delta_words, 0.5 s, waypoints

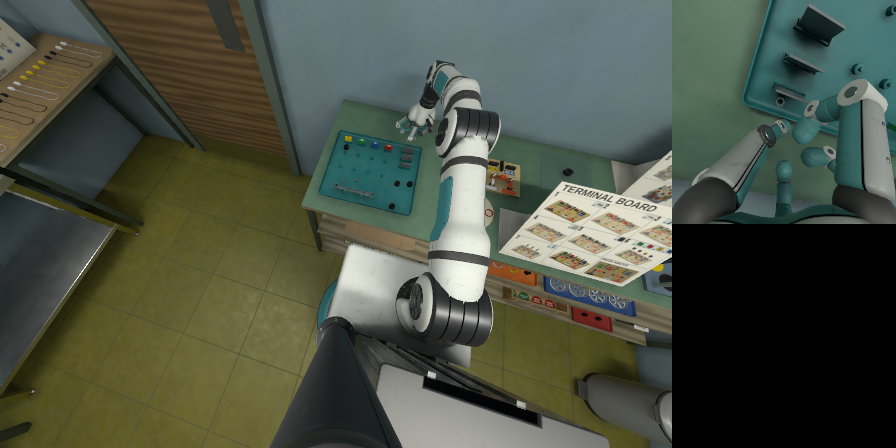R 322 758 686, -9 99 -15, -69 4 72, 20, tips 0 0 146, 26 -9 108, 16 22 108, -16 22 108, -26 -9 108. Base. Camera 818, 0 93 36, 100 0 0

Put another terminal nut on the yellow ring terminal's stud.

R right 4 down 37 near 19 tipaway 0 close 1i500500500m500500500r500500500l500500500 B500500500
